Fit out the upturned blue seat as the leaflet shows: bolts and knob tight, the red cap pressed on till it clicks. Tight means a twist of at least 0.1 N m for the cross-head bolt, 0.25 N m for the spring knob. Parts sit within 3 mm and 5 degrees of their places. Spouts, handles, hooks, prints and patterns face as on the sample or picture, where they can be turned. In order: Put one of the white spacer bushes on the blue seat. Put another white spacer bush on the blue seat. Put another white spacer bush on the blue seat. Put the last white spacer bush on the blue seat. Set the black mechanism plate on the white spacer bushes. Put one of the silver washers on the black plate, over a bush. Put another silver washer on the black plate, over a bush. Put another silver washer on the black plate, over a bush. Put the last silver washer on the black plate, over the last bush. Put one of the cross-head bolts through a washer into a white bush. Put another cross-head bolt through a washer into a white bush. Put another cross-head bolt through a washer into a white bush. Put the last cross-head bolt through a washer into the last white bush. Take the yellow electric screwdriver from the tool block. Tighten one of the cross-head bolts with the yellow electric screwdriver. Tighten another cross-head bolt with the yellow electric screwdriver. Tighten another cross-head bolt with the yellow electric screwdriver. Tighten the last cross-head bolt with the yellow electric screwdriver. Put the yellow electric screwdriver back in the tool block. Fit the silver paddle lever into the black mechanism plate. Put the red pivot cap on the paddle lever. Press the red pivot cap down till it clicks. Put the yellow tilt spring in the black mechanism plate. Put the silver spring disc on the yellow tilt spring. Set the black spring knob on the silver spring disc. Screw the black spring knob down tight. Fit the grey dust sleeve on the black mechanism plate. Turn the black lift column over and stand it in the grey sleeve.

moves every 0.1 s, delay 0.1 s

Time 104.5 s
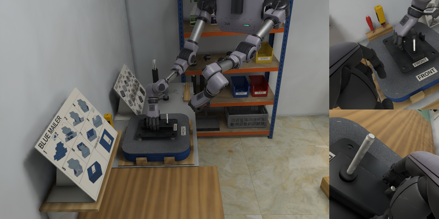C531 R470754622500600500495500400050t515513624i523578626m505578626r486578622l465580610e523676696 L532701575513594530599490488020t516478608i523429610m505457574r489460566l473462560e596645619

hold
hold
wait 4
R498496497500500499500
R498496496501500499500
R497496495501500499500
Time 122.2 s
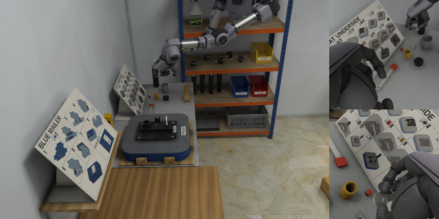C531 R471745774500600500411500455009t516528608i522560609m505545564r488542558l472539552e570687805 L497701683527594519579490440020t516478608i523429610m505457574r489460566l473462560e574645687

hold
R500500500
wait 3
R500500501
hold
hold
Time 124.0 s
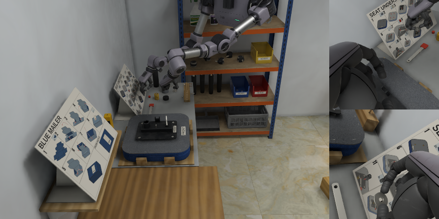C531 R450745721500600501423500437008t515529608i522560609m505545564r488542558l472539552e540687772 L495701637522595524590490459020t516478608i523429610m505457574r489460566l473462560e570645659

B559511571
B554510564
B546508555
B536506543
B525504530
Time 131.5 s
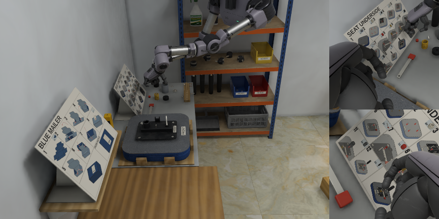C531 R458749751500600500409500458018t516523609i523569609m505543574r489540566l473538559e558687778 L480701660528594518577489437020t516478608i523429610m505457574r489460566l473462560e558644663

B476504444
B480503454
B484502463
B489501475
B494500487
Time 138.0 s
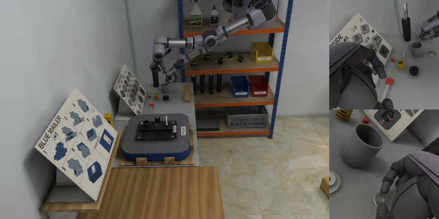C531 R495775808500600500402500480008t515529609i522560609m505544565r488541558l473539553e587687803 L482701696531594512561490422020t516478608i523429610m505457574r489460566l473462560e559644681

R490452480499504500500
R490453482500504500500
R491456483500504500500
R492468483500504500500
R491481482500504500500
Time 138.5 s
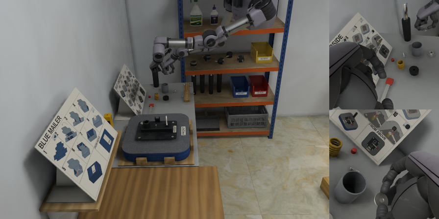C531 R489750799500600500401500488008t515529609i522560609m505544564r488542557l472539552e593689801 L482701696531594512561490422020t516478608i523429610m505457574r489460566l473462560e559644681

R492491485500503500500
R496497493
hold
hold
hold
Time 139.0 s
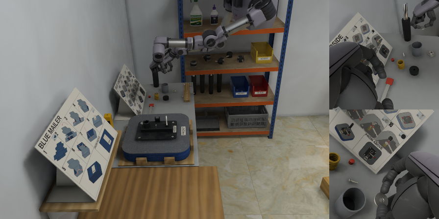C531 R487745793500600500400500492008t515529609i522560609m505544564r488542557l472539552e591689796 L482701696531594512561490422020t516478608i523429610m505457574r489460566l473462560e559645681

B501502504
R500500500 B502510514
B503520528
B503531542
B504540555
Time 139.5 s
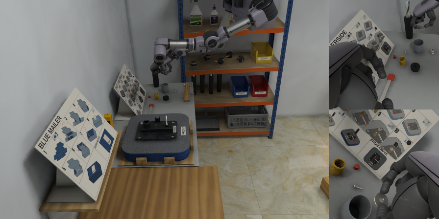C531 R485745788500600500401500489008t515529609i522560609m505544564r488542557l472539552e589689791 L483701691530594513563490423020t516478608i523429610m505457574r489460566l473462560e561644674

B505546563
B505551571
B505552572
B505553573
B504551570
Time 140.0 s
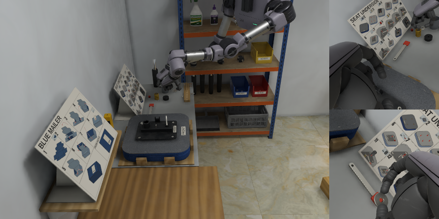C531 R481745722500600500406500465008t515529609i522560609m505544564r488542557l472539552e581689754 L503701627526594520581490442020t516478608i523429610m505457574r489460566l473462560e581645634

B504545562
B504539554
B503530542
B502520529
B501509514
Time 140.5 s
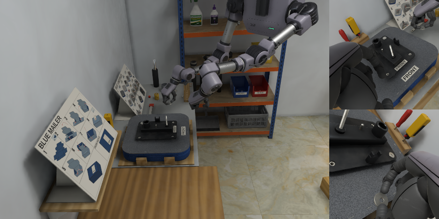C531 R492745665500600500417500445008t515529609i522560609m505544564r488542557l472539552e582689718 L534701578521594525591490461020t516478608i523429610m505457574r489460566l473462560e608645602

hold
hold
hold
hold
hold
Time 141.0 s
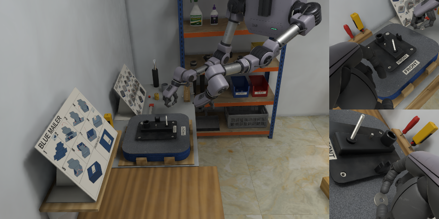C531 R493745660500600500418500443008t515529609i522560609m505544564r488542557l472539552e582689715 L538701574521594526592490463020t516478608i523429610m505457574r489460566l473462560e612645599

hold
R501500489500502500500
R501501476500505500500
R501505464500507500500
R502511462500508500500
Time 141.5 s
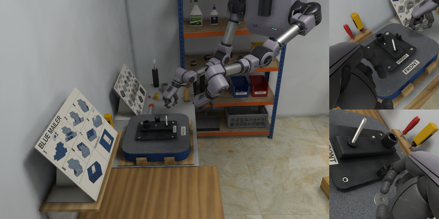C531 R493745655500600500416500446008t515529609i522560609m505544564r488542557l472539552e582689710 L538701574521594525592490463020t516478608i523429610m505457574r489460566l473462560e612645599

R502517467500507500500
R502521477500504500500
R501519488500502500500
R501515496
R500508500
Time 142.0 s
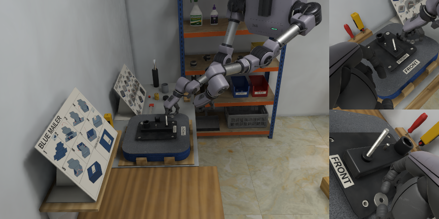C531 R494754641500600500411500454008t515529609i522560609m505544564r488542557l472539552e581686695 L538701574521594525592490463020t516478608i523429610m505457574r489460566l473462560e612645599

hold
hold
R500500500
hold
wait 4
R501504498
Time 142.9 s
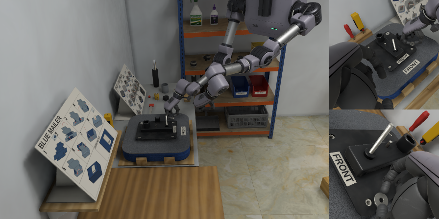C531 R494756641500600500411500454008t515529609i522560609m505544564r488542557l472539552e580685694 L538701574521594525592490463020t516478608i523429610m505457574r489460566l473462560e612644599

R501509496
R501513495
R501515495
R501512498
R501507499
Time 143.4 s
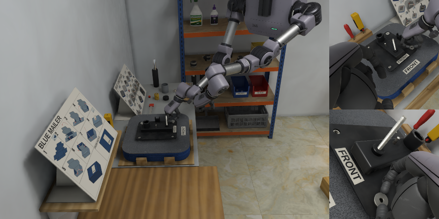C531 R494762639500600500411500454008t515529609i522560609m505544564r488542557l472539552e579684691 L538701574521594525592490463020t516478608i523429610m505457574r489460566l473462560e612645599

hold
R500501500
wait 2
Rt501503499i500498499
Rt499500500i500499500
Rt500499500i500501500
hold
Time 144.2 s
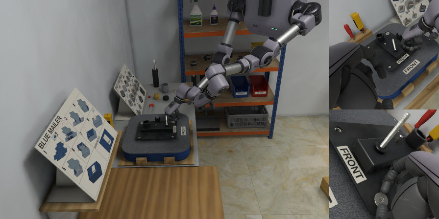C531 R494763638500600500411500454009t515529609i522560610m505544564r488542557l472539552e578683691 L538701574521594525592490463020t516478608i523429610m505457574r489460566l473462560e612644599

Rt500498500i500502500
Rt500498500i500502500
Rt500493501i500505500
Rt500494500i501508500m500499505r500499504l500499503
Rt500495501m500500506r500498506l500499505
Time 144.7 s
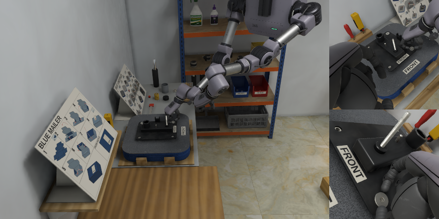C531 R494763638500600500411500454013t515526608i522563610m505544564r488542557l472539552e578683691 L538701574521594525592490463020t516478608i523429610m505457574r489460566l473462560e612645599

Rt500497500m500500506r500498506
Rt500499500m500500505r500499505l500499504
Rm500499504
R500497500t500501500l500499502
R500492500
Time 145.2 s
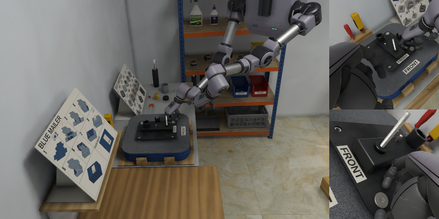C531 R494763638500600500411500454020t515521609i523570610m505543573r489540565l473538559e578683691 L538701574521594525592490463020t516478608i523429610m505457574r489460566l473462560e612645599

R501488503500502500500t500502500
R502485508499504500500
R504488517499508501500
R506494526498512501500
R509499532498515501500
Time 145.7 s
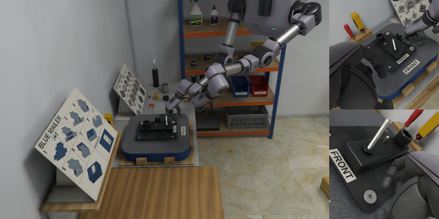C531 R495757642499600499408499460019t515523609i523570610m505543574r489540566l473537559e583686695 L538701574521594525592490463020t516478608i523429610m505457574r489460566l473462560e612644599

R510501534497516501500
R510501536497517501500
R509500535497517501500
R509500535498517501500
R510501536498517501500
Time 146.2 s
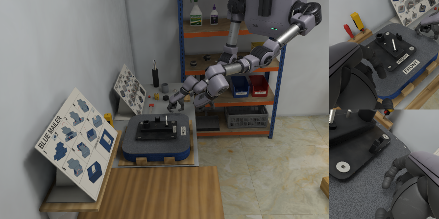C531 R501756662496600494400496493019t515523609i523570610m505543574r489540566l473537559e593691709 L538701574521594526592490463020t516478608i523429610m505457574r489460566l473462560e612644599

R510501533498516501500
R508500530497514501500
R507500525498512501500
R505500521499510500500
R504501513499507500500
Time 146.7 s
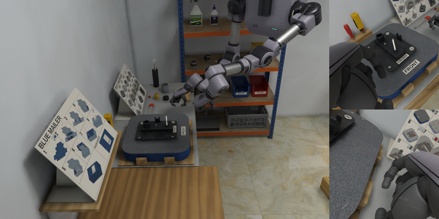C531 R506756678492599491402494519019t515523609i523570610m505543574r489540566l473537559e601692720 L538701574521594526592490463020t516478608i523429610m505457574r489460566l473462560e612644599

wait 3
R500500500
hold
hold
R500500501
hold
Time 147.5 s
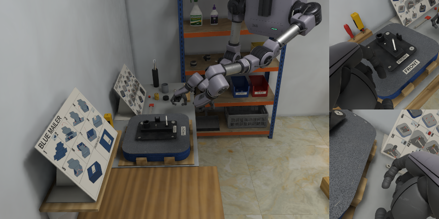C531 R507756680492599491403494524019t515523609i523570610m505543574r489540566l473537559e602692722 L538701574521594525592490463020t516478608i523429610m505457574r489460566l473462560e612645599

hold
hold
B500499499
B500498494
B501496484
B502493473
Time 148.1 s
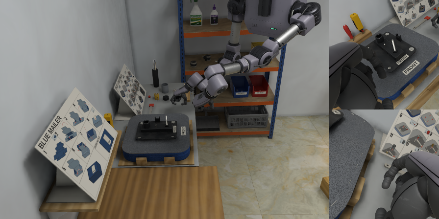C531 R506756682492599491403494525019t515523609i523570610m505543574r489540566l473537559e602692723 L536701575521594525592490462020t516478608i523429610m505457574r489460566l473462560e611645600

B503489462
B504486451
B504485443
B504483436
B504480428
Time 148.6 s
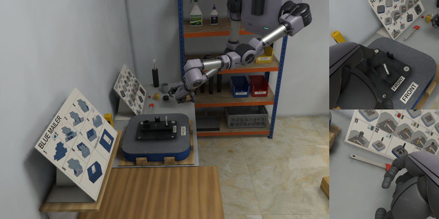C531 R503756707490599492408494538019t515523609i523570610m505543574r489540566l473537559e603692733 L517701597525594522585490449020t516478608i523429610m505457574r489460566l473462560e594644610

B504479424
B505478421
B505479421
B505479421
B504479425
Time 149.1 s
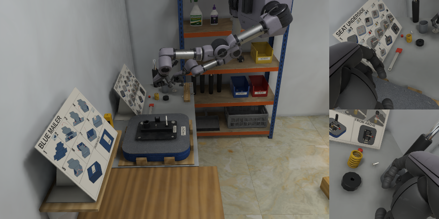C531 R508756760488599495424494565019t515523609i523570610m505543574r489540566l473537559e611692752 L487701651530594513565490425020t516478608i523429610m505457574r489460566l473462560e567644636

B504480428
B504482434
B504484441
B504486449
B503489460
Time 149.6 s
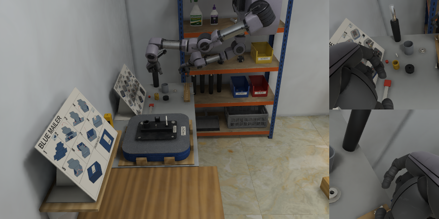C531 R524756799487599498443494582019t515523609i523570610m505543574r489540566l473537559e622692766 L477701698533594505545489411020t516478608i523429610m505457574r489460566l473462560e550644666

B502492469
B501495480
hold
hold
hold
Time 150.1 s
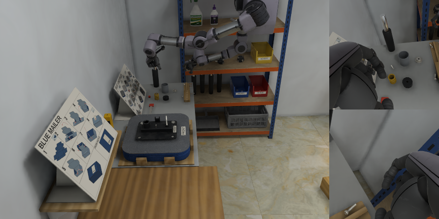C531 R531756811487599499450494586019t515523609i523570610m505543574r489540566l473537559e627692771 L476701714533594503537490408020t516478608i523429610m505457574r489460566l473462560e545644679

R505508502500503500500t500499500i500502500 B500500499
R510517505499506501500
R514525507499508502500
R516529508499510502500t500499500
R516528507499510502500
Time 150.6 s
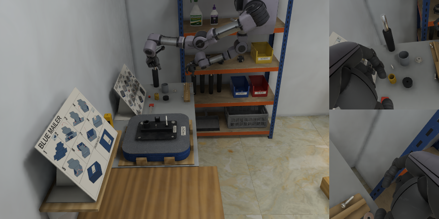C531 R536765813486599500458494591020t515522609i523571610m505543574r489540566l473537559e628692771 L476701714533594503537490408020t516478608i523429610m505457574r489460566l473462560e545645679

R513523506500508501500
R510517504500506501500
R506512502500504501500
R503506501
hold
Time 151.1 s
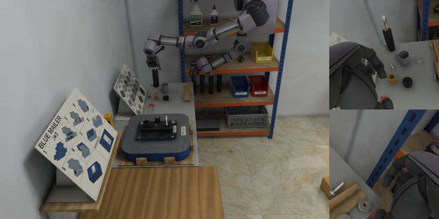C531 R541774815484599501469494595021t515521609i523571610m505543574r489540566l473537559e627692772 L476701714533594503537490408020t516478608i523429610m505457574r489460566l473462560e545645679

hold
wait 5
R497505500t500502500i500499500
R494510499t501504499i500496499m500500499r500500499l500500499
R492515499t500501500i500499500m500500501r500500501l500500501
R492519499t500503499i500498499m500500499r500500499l500500499
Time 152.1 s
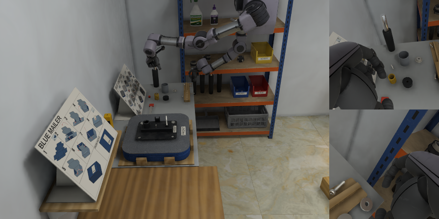C531 R540777815484599501469494595019t515523608i523570609m505543574r489540565l473537559e625692772 L476701714533594503537490408020t516478608i523429610m505457574r489460566l473462560e545645679

R494519500499500500500t500499500i500501500m500500501r500500501l500500501
R496517500
R498512500
R499507500
hold
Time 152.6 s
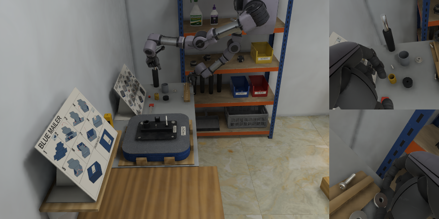C531 R537785815484599500469495595018t516523608i523570609m505543574r489540566l473537560e615691773 L476701714533594503537490408020t516478608i523429610m505457574r489460566l473462560e545645679

hold
hold
Rt500502500i500499500
Rt500505500i500496500
hold
Ri500501500
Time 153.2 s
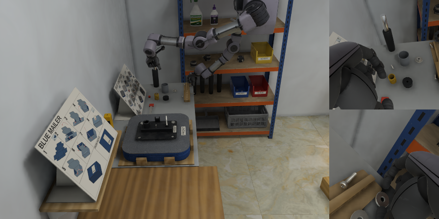C531 R537786815484599500469495595015t516526608i523569609m505543574r489540566l473537560e614691773 L476701714533594503537490408020t516478608i523429610m505457574r489460566l473462560e545645679

hold
Rt500501500
Rt500501500
Rt500501500
Rt500502500
hold
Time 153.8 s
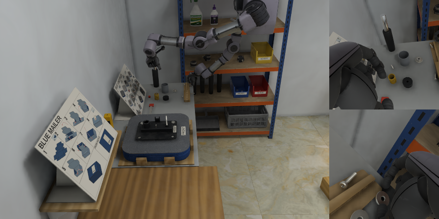C531 R537786815484599500469495595013t516529608i523570609m505543574r489540566l473537560e614691773 L476701714533594503537490408020t516478608i523429610m505457574r489460566l473462560e545644679

hold
hold
Rt500501500
hold
Rt500497500
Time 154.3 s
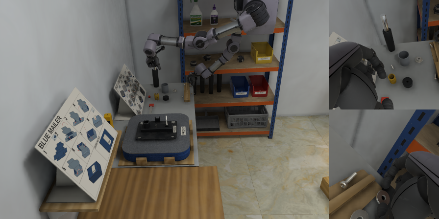C531 R537786815484599500469495595011t516530608i523570609m505543574r489540566l473537560e614691773 L476701714533594503537490408020t516478608i523429610m505457574r489460566l473462560e545645679

Rt500499499i500497499m500500499r500500499l500500499
Rt500498500i500499500m500501500r500501500
Rt500503500i500496500r500501500
Ri500501501r500500501
Rl500500501
hold
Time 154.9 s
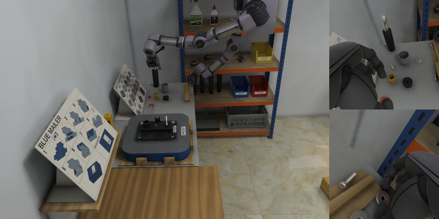C531 R537786815484599500469495595011t516530608i523568609m505544574r489541566l473537559e614691773 L476701714533594503537490408020t516478608i523429610m505457574r489460566l473462560e545645679

hold
hold
Rt500501500
hold
hold
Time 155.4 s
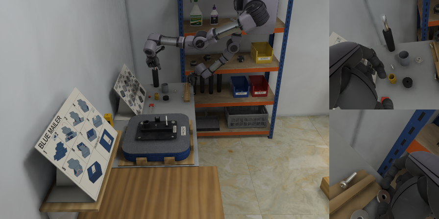C531 R537786815484599500469495595009t516532608i523570610m505544574r489540567l473537560e614691773 L476701714533594503537490408020t516478608i523429610m505457574r489460566l473462560e545645679

hold
hold
hold
Rt500497500i500499499r500500499
Rt500499499i500496498m500500498r500500498l500500498
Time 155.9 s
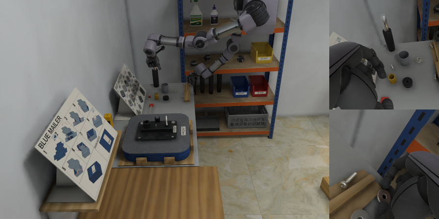C531 R537786815484599500469495595009t516533608i523570610m505544574r489540567l473537560e614691773 L476701714533594503537490408020t516478608i523429610m505457574r489460566l473462560e545645679

Rt500499500i500497500m500499500r500500499l500500499
Rt500502500i500500501
Rm500500501r500500501l500500501
Ri500501500
hold
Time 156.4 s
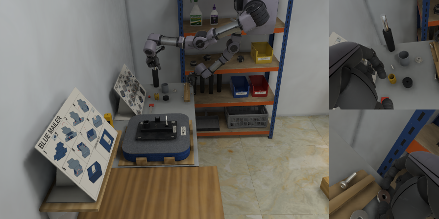C531 R537786815484599500469495595008t516533608i523569610m505543574r489540566l473537559e614691773 L476701714533594503537490408020t516478608i523429610m505457574r489460566l473462560e545645679

hold
Rt500498500i500498499
Rt500500499i500495498m500500497r500500498l500500498
Rr500500497l500500497
Rm500500497r500500497
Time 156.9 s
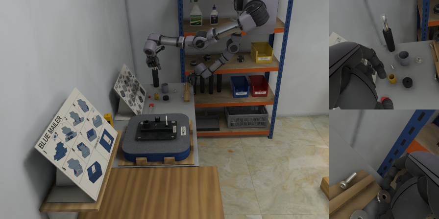C531 R537786815484599500469495595009t516532608i523569610m505544574r489540566l473537559e614691773 L476701714533594503537490408020t516478608i523429610m505457574r489460566l473462560e545645679

Rt500501500m500500497r500500497l500500497
Rt500501500i500497499m500500497r500500497
Rm500500497r500500497l500500498
Ri500496499m500500497r500500497l500501498
Rm500500497r500501498
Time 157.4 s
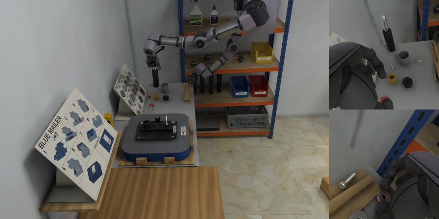C531 R537786815484599500470495595007t516534607i523567609m505544568r489540560l473537555e614691773 L476701714533594503537490408020t516478608i523429610m505457574r489460566l473462560e545645679

Rt500501500m500500497r500501498
Rm500501498l500501499
Rr500501499
Rl500501499
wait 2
R499494498
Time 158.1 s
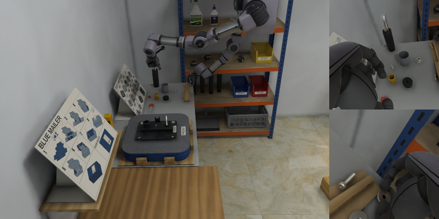C531 R537786815484599500470495595007t516534607i523567609m505545565r488542558l472539552e614691773 L476701714533594503537490408020t516478608i523429610m505457574r489460566l473462560e545645679

R499487498
R499479499
R497472500501499500500i500499500m500499501r500500501l500500501
R492464499501498499500m500499502r500500502
R488458498500497498500l500499502
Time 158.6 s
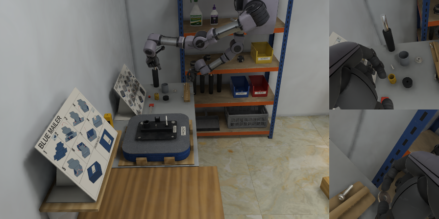C531 R536776815484599501469494595006t516533608i523565609m505544565r488542558l472539553e620692772 L476701714533594503537490408020t516478608i523429610m505457574r489460566l473462560e545644679

R486455497500496498500m500500502
R486455497501496498500t500502499i500498499
R485453497501496498500t500501499
R485453497500496498500t500502499
R485452497500495498500m500500499l500500499
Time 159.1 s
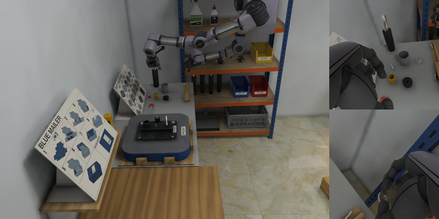C531 R529751813487599500462495592006t516533608i523565609m505544567r488542559l473539554e623692771 L476701714533594503537490408020t516478608i523429610m505457574r489460566l473462560e545644679

R486454498500496498500t500503499r500500499l500501499
R486457498501496499500m500500498
R486463498501496499500t500501500i500499500m500500499
R485477496500496498500m500500501r500500501
R483487496500495498500l500499501
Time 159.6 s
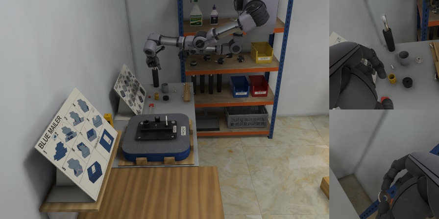C531 R521729812490599500454496589006t515534608i523565609m505544566r488542559l472539553e618692772 L476701714533594503537490408020t516478608i523429610m505457574r489460566l473462560e545645679

R489496498500497498500r500499501
R496499499m500500501r500499501
hold
hold
B500500501
Rt501502499 B503503506
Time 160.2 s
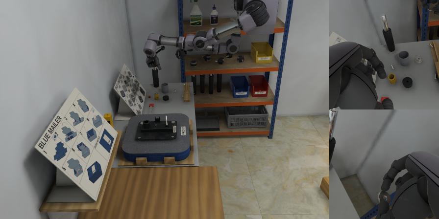C531 R517727811492600499451497587006t515533608i523565609m505544568r488541560l473538554e612691771 L476701714533594503537490408020t516478608i523429610m505457574r489460566l473462560e545645679

B507509516
B511516527
B515523539
B520529549
B523535559
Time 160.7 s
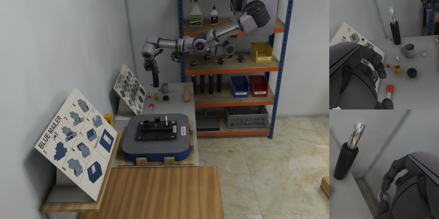C531 R506727797492600499445497583006t516534608i523565610m505544568r488541560l473538554e603691764 L472701697532594505544490411020t516478608i523429610m505457574r489460566l473462560e543645666

B525538564
B527542571
B529545576
B530547579
B530548580
